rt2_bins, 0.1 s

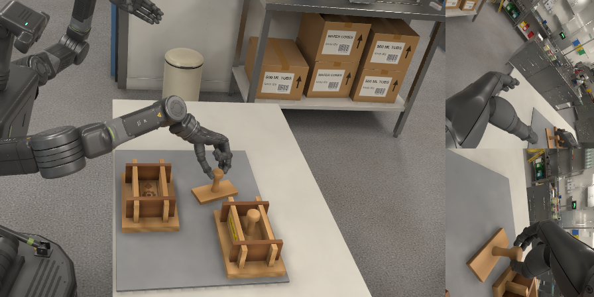R 701 -91 965, 40 -41 -82, 71 71 0, 24, tips 15 27 124, 24 66 126, 6 65 125, -10 40 65, -22 39 59. L 410 414 1175, 61 -77 -19, -72 -63 28, 96, tips 15 12 123, 21 -106 124, 4 -106 125, -13 -107 122, -28 -104 102. Base. Camera 653 -1154 1808, 4 81 -58, 99 5 14

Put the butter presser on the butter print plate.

0 128 128 132 128 128 128 234 128 130 126 128 127 127 128 127 127 128 128 128 128 128 128 128 128 128 128 128 128 0 128 128 128 128 128 128 128 128 128 128 128 128 128 128 128 128 128 128
